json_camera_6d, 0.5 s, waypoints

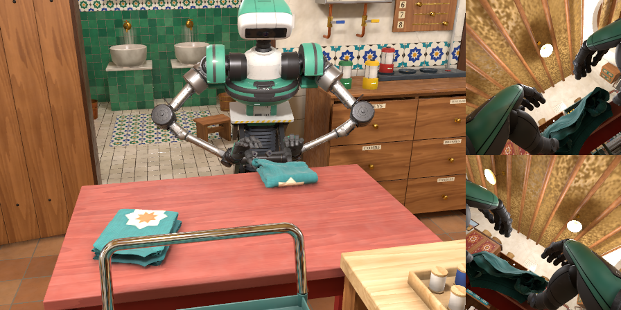R 88 4 1691, 40 45 -80, 11 -89 -45, 70, tips 15 5 124, 21 89 126, 4 89 126, -13 90 122, -27 90 109. L 212 -2 1707, -8 49 -87, 10 87 48, 70, tips 15 -5 125, 21 -89 126, 4 -89 125, -12 -90 122, -27 -91 108. Base. Camera 644, -1 -93 -36
{"right": {"position": [0.088, 0.004, 1.691], "rotation": [0.910, -0.094, 0.404, 0.106, -0.889, -0.445], "gripper": 0.070, "thumb": [0.015, 0.005, 0.124], "index": [0.021, 0.089, 0.126], "middle": [0.004, 0.089, 0.126], "ring": [-0.013, 0.090, 0.122], "little": [-0.027, 0.090, 0.109]}, "left": {"position": [0.212, -0.002, 1.707], "rotation": [-0.992, 0.044, 0.118, 0.095, 0.873, 0.479], "gripper": 0.070, "thumb": [0.015, -0.005, 0.125], "index": [0.021, -0.089, 0.126], "middle": [0.004, -0.089, 0.125], "ring": [-0.012, -0.090, 0.122], "little": [-0.027, -0.091, 0.108]}, "base": [0.000, 0.000, 0.000]}

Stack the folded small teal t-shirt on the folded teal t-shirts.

{"right": {"position": [0.088, 0.013, 1.695], "rotation": [0.911, -0.084, 0.403, 0.081, -0.922, -0.378], "gripper": 0.084, "thumb": [0.015, -0.004, 0.124], "index": [0.021, 0.097, 0.126], "middle": [0.004, 0.097, 0.126], "ring": [-0.013, 0.098, 0.122], "little": [-0.028, 0.098, 0.105]}, "left": {"position": [0.212, 0.006, 1.711], "rotation": [-0.991, 0.048, 0.125, 0.095, 0.909, 0.407], "gripper": 0.085, "thumb": [0.015, 0.005, 0.125], "index": [0.021, -0.098, 0.126], "middle": [0.004, -0.098, 0.125], "ring": [-0.012, -0.099, 0.122], "little": [-0.028, -0.099, 0.105]}, "base": [0.000, 0.000, 0.000]}
